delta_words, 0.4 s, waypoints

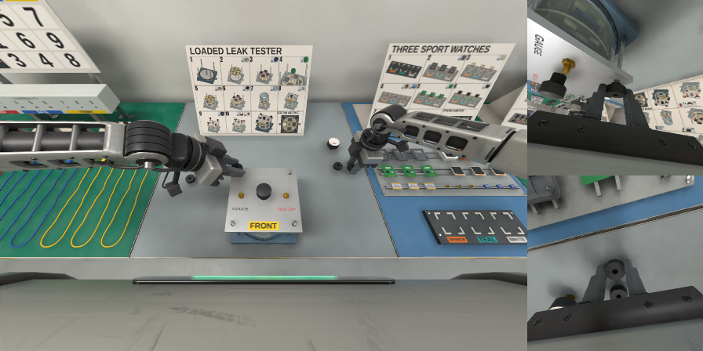R 314 511 356, 0 100 0, 0 0 -100, 29. L -71 377 260, 55 77 31, -50 0 87, 29. Base. Head 0 58. Camera 528, 0 85 53, 100 0 0

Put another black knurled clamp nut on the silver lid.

R right 0 tipright 1 close 10 L near 1 tipaway 0 close 29 B501500500 E505499
